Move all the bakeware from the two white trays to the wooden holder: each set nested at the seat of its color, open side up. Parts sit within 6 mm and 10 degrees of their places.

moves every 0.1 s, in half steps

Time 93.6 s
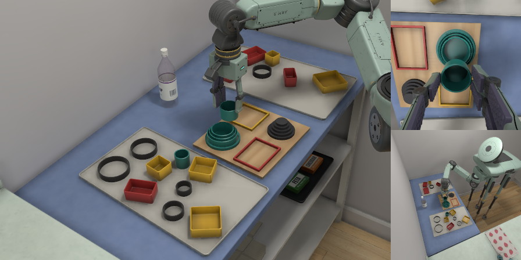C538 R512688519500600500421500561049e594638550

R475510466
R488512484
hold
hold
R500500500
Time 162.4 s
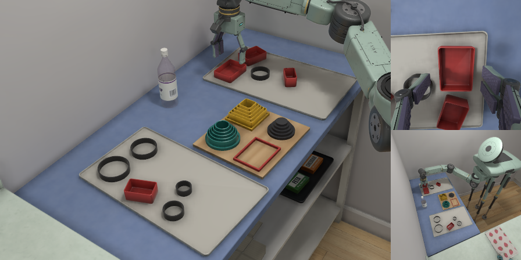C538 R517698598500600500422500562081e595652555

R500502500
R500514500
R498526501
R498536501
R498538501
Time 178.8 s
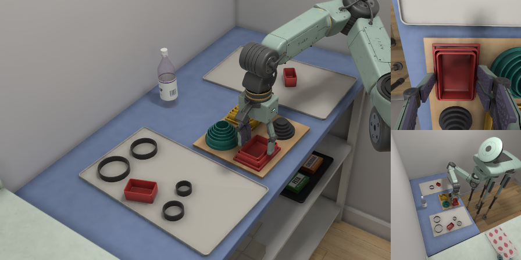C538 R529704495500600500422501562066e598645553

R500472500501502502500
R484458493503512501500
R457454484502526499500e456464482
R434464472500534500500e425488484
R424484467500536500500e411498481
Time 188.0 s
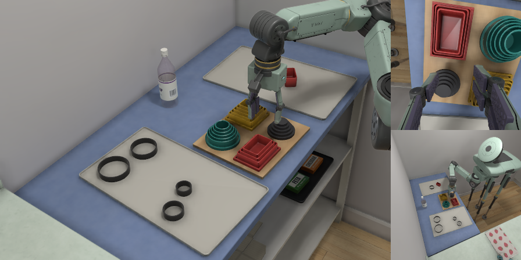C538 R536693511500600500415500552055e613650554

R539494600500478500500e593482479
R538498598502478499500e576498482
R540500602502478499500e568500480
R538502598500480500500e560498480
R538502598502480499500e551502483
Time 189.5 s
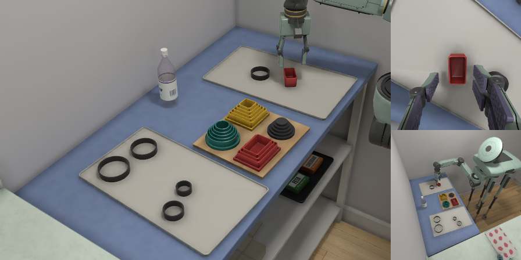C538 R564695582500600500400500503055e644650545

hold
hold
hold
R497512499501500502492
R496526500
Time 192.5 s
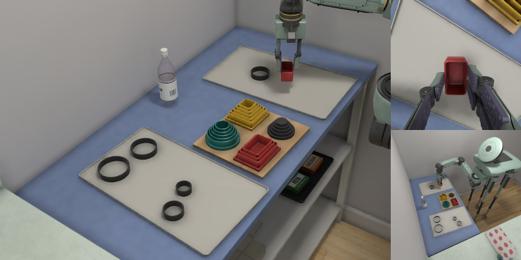C538 R558691570500600501401500511035e643646544

R459480396498522501500
R459482396497522499500
R460482395497522499500
R458486395498522501500e460484510
R458490395498522501500e452494517
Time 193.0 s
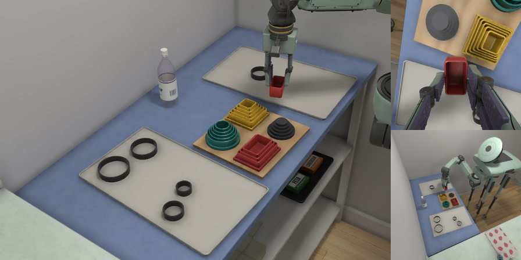C538 R547686542500600501405500531035e636637544

R459496396498524501500e441504522
R458500395498524501500e434498519
R458504395498522501500e423500519
R459504396498522501500e412508520
R462506402498520501500e411506514
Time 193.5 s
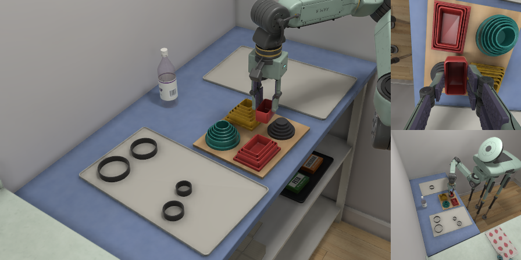C538 R536686514500600501414499551035e616637550

R465510411497518499500e412506509
R472514430498516501500e425514508
R483518456498512501500e454512505
R492516479
R496506493
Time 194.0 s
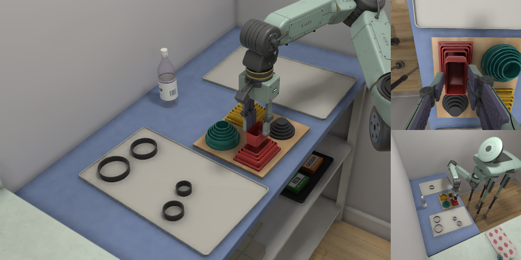C538 R529690495500600500422500563035e599639551

hold
hold
R501500502
hold
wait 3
R502518499502502499500
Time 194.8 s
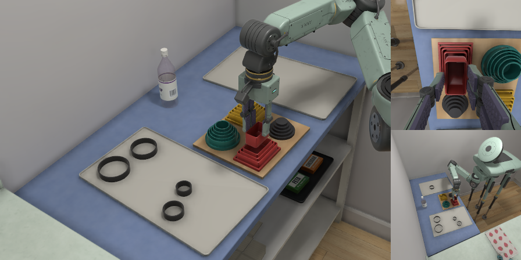C538 R528690495500600500422500562035e599639551

R503536498
R502540499
R500534500
R500526500
R500520500
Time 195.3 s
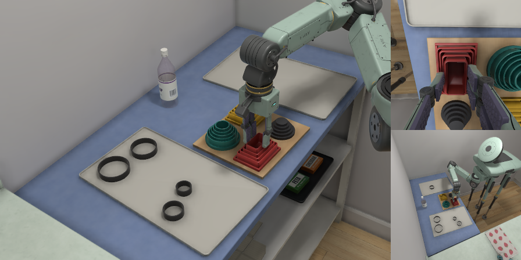C538 R529699494500600500422500563035e598642552

R500510500
hold
hold
R500500500500500500540
R500500500500500500540
R500500500500500500540
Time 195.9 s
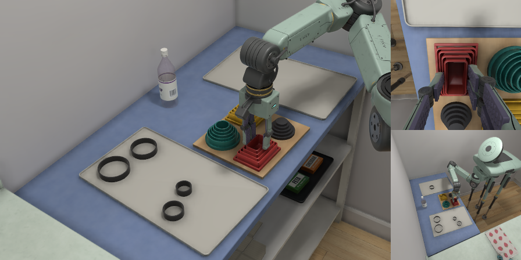C538 R529700494500600500422500563041e598642552

R500500500500500500540
R500500500500500500540
R500500500500500500538
hold
hold
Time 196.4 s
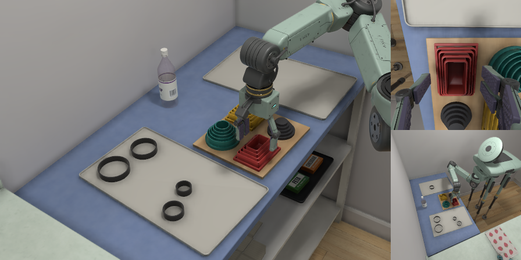C538 R529700494500600500422500563084e598642552

hold
hold
hold
hold
R498490501
R498472501500498500500
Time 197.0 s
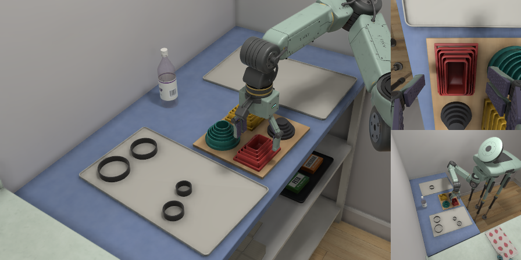C538 R529699495500600500422500563095e598642552

R476462498500488500500
R436466494500476500500
R406476491499468498500
R394490491500466500500
R393498492500466500500
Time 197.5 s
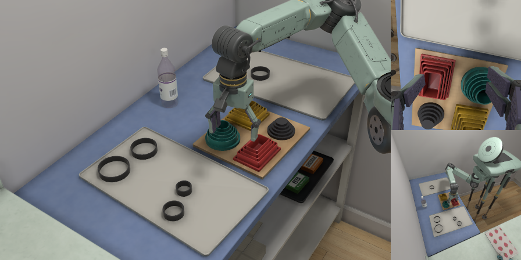C538 R511692493501600500410501545095e581641549

R393502492501466502500
R393506492501466502500
R392510491501466502500
R392514491499464503500
R393516492499464503500
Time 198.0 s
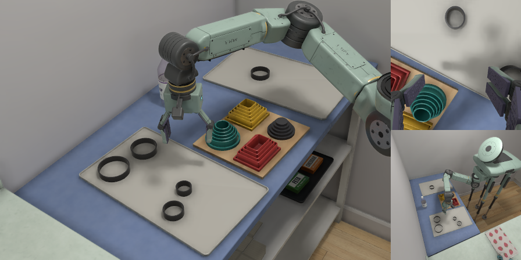C538 R482693491501600499401501513095e557645539

R393518492501466502500
R390520492502466503500
R392520491500464504500
R395518493499466503500
R398518494501468502500
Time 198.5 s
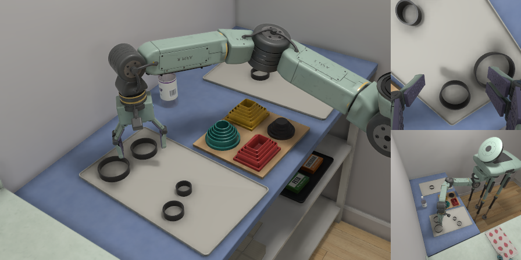C538 R452698489501600499402501481095e535652521

R407516493502470503500
R426512493502476503500
R450510498502484503500
R471506499502490503500
R487502501
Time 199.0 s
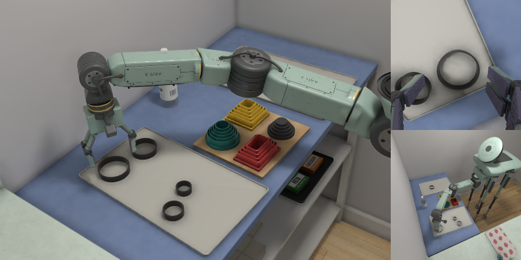C538 R435701487501600500407501462095e523655502

hold
hold
hold
hold
hold
R497500499
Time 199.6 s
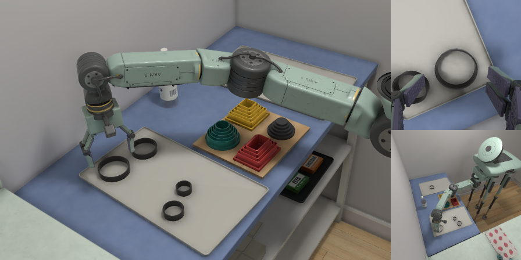C538 R435701487500600500408500462095e523655502

hold
hold
hold
R502514499
R502528499
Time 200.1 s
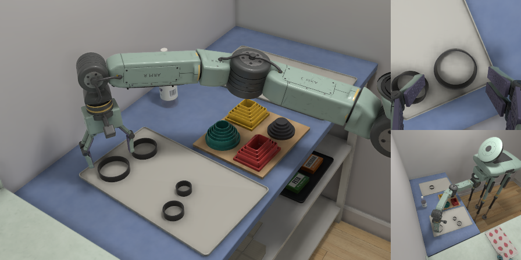C538 R435702487500600500408500462095e523655501

R501538502
R500540500
R500532500
R500520500
R500510500
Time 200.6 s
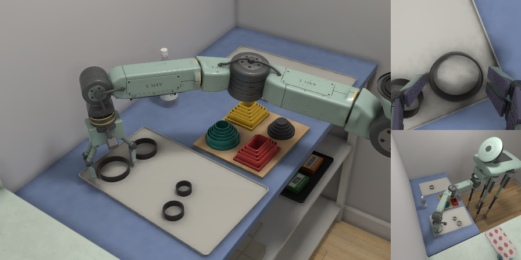C538 R435711487500600500408500462095e523659504

hold
hold
hold
R500500500499500498480
hold
hold
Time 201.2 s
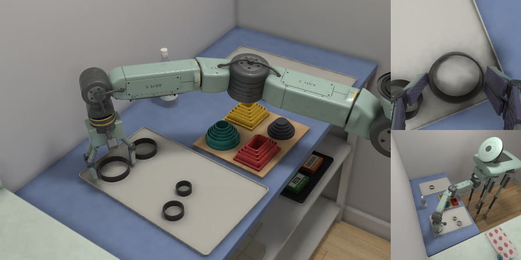C538 R435711487501600500408501462088e523660504

hold
hold
hold
hold
hold
R500500500501500502504
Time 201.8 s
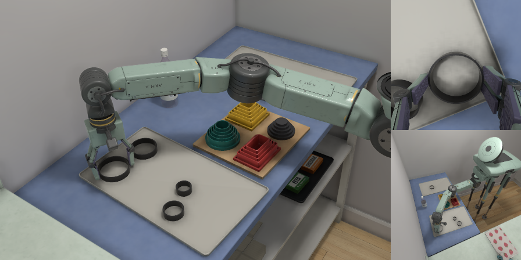C538 R435711487501600500408501462082e523660503

hold
R500490500498500501500
R500470500
R518450506500502500500
R548440513500504500500
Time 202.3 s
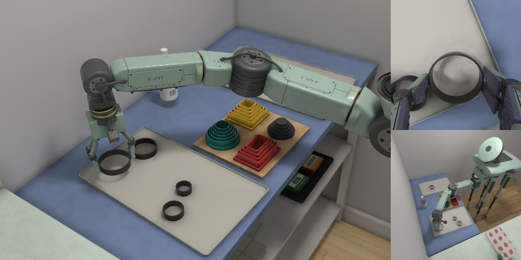C538 R436705487500600500407500462082e524657505

R577446524499506498500
R596462528499506498500
R606476529499508498500
R606482529499508498500
R606484529498506497500
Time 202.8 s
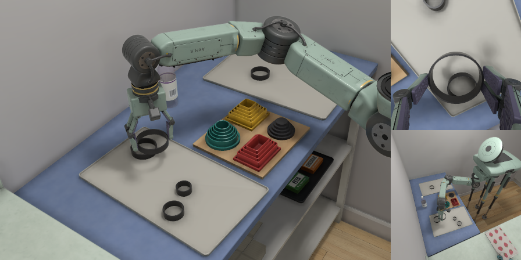C538 R464695495499600500405499469082e544650530

R606484529498506497500
R607486531501508497500
R610488532501508497500
R608490528498506497500
R606496529498506497500
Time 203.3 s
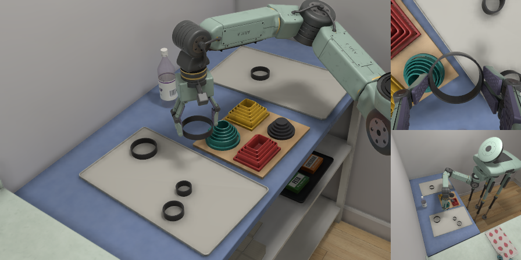C538 R493692503499600500403499474082e568647546

R609498530499508498500
R612500531499508498500
R609500530499506498500
R607500531499506498500
R606500529500506496500
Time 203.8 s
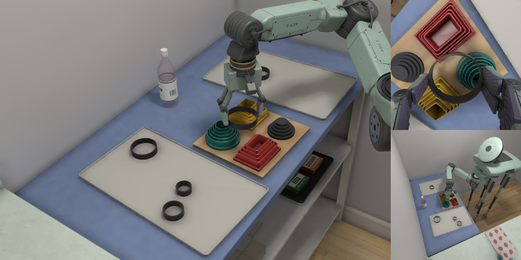C538 R520692511499600500402499480082e598649554

R607500531500508496500e621486495
R601504528499508498500e624486486
R594508525499506498500
R572518519499504498500
R539524511
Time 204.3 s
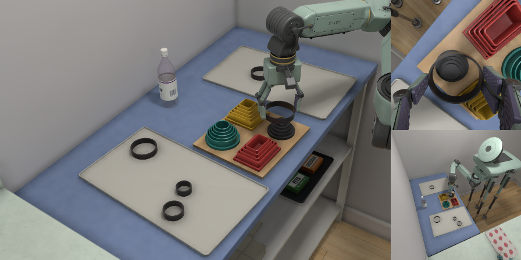C538 R546695518500600499401500486082e627651552

R515520505
R504510502500502500500
R501502502500502500500
hold
hold
R499512498
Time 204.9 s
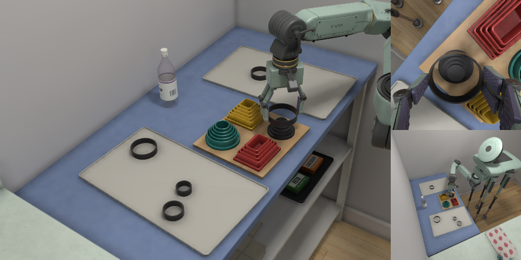C538 R547697518500600499401500487082e630653552

R502526499
R502538499501500502500
R500544500
R500536500
R500524500
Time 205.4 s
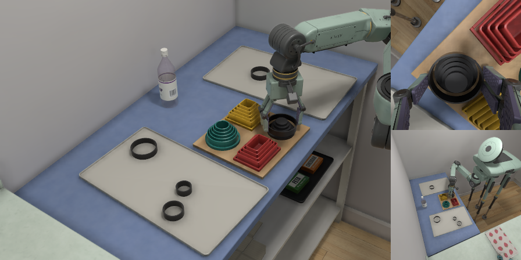C538 R548706518500600500401500487082e630657553

R500516500
R500514500
R500508500
hold
hold
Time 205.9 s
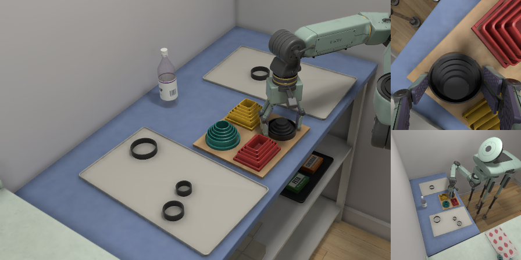C538 R548709518500600500401500487082e631659553

R500500500500500500510
R500500500500500500508
hold
hold
hold
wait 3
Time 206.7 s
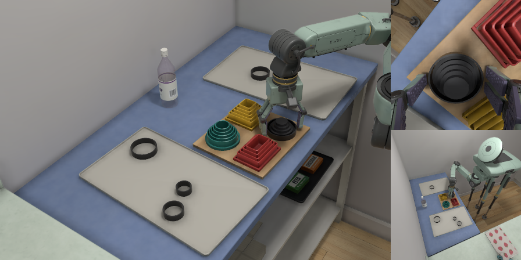C538 R548709518500600500401499487091e631659553

R500490500
R500472500501500497500
R490450499501506497500
R472430496500516500500
R446432493500520500500
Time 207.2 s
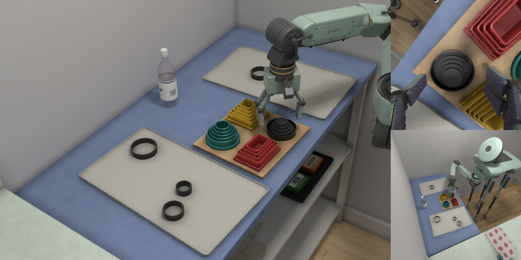C538 R546701518501600500400501491091e627652553

R421458489500522500500
R404482488500522500500
R399494488500522500500
R396500486501522502500
R396502486501522502500
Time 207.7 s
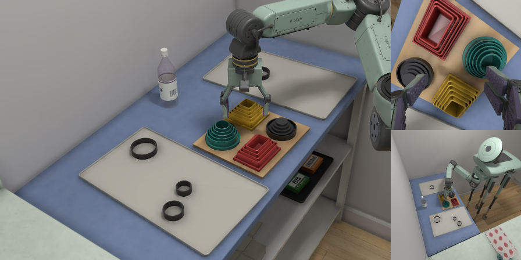C538 R520693514501600500401501513091e601642552

R397502488501524502500
R397502488501524502500
R394502487501522502500
R394504487501522502500
R397508488500522504500
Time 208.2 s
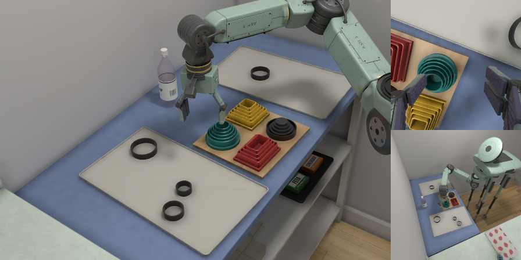C538 R494693511502600500405502532091e574639545

R394512487500524504500
R397520488501522502500
R398526489501522502500
R405526490501522502500
R418524491501518502500
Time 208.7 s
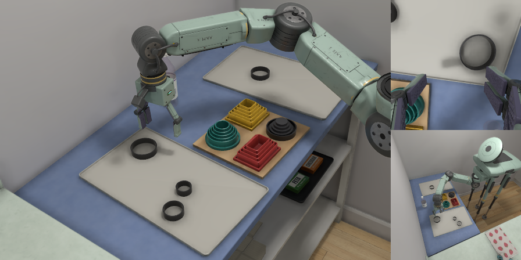C538 R464697507501600500416501554091e550644533

R435522493501514502500
R453516496502510503500
R471510499502506503500
hold
hold
